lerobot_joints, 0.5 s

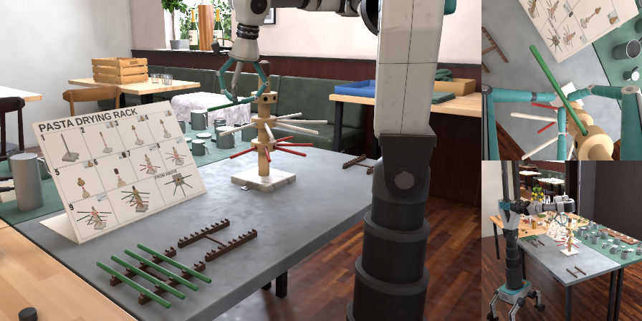R joints 122 77 -118 122 -95 84 -50, 426 -337 252, 19 -9 -98, 6 -99 10, 23, tips 0 -19 167, 15 9 167, -15 9 167. Torso joints 367. Base. Camera 81 817 470, 26 -92 -29, -96 -27 -1
{"j1.pos": 122.5, "j2.pos": 77.4, "j3.pos": -118.3, "j4.pos": 122.3, "j5.pos": -95.3, "j6.pos": 83.9, "j7.pos": -50.2, "grip.pos": 13, "thumb_x.pos": 0.0, "thumb_y.pos": -18.7, "thumb_z.pos": 167.1, "index_x.pos": 15.5, "index_y.pos": 8.9, "index_z.pos": 167.0, "middle_x.pos": -15.5, "middle_y.pos": 8.8, "middle_z.pos": 167.4, "t1.pos": 367.2, "forward.pos": 0.0, "left.pos": 0.0, "turn_left.pos": 0.0}

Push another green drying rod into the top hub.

{"j1.pos": 121.7, "j2.pos": 68.6, "j3.pos": -117.2, "j4.pos": 123.6, "j5.pos": -91.2, "j6.pos": 81.9, "j7.pos": -57.9, "grip.pos": 14, "thumb_x.pos": 0.0, "thumb_y.pos": -20.0, "thumb_z.pos": 167.0, "index_x.pos": 16.0, "index_y.pos": 9.2, "index_z.pos": 167.2, "middle_x.pos": -16.0, "middle_y.pos": 9.8, "middle_z.pos": 167.4, "t1.pos": 367.3, "forward.pos": 0.0, "left.pos": 0.0, "turn_left.pos": 0.0}
